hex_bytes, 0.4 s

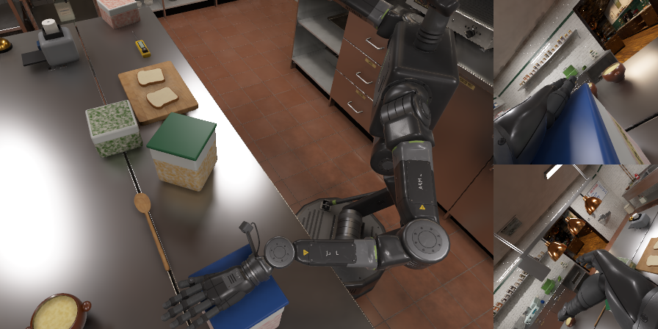R 100 336 905, -46 0 -89, -89 -3 46, 96, tips 15 -12 123, 21 106 124, 4 106 125, -13 107 122, -28 104 102. L -96 824 274, -47 83 -31, 74 56 38, 30, tips 56 -104 74, 27 -144 97, 4 -154 102, -18 -145 97, -40 -123 85. Camera 956, 1 76 65, 100 -1 0

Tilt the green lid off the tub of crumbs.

7FE7FB8188048008000008008008008008008008008008008008008008008008007DC6CA4C68CF7FD80CAF7800800800800800800800800800800800800800800800
